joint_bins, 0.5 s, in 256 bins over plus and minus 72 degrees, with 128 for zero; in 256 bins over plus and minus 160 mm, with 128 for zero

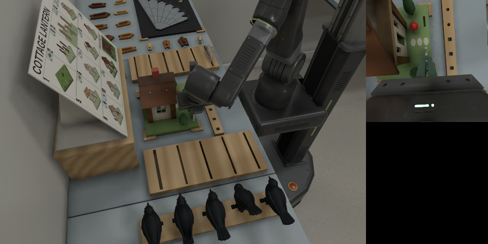R joints -37 27 103 -22 68 138, 425 105 62, 1 -44 -90, -100 -1 0, 4. Torso joints 326. Base. Camera 569 724 763, -11 -62 -77, -98 20 -2

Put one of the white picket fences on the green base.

128 130 130 127 125 129 0 128 128 128 128
